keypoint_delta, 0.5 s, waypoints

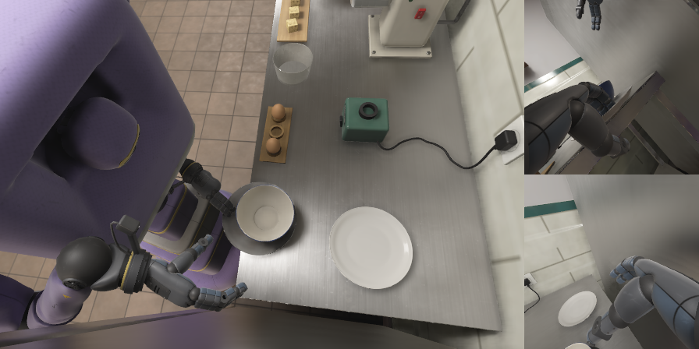R -117 497 50, 68 59 43, 57 -5 -82, 83, tips 17 -11 104, 26 92 107, 7 92 107. L -184 777 236, 51 76 -41, -60 65 47, 52, tips 17 -7 105, 26 -74 106, 7 -74 106. Camera 1681, -9 92 39, 100 10 0

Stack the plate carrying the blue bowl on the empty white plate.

R500500500500500499500500499 L490496514527480481511473493t500499501i500501500m500501500
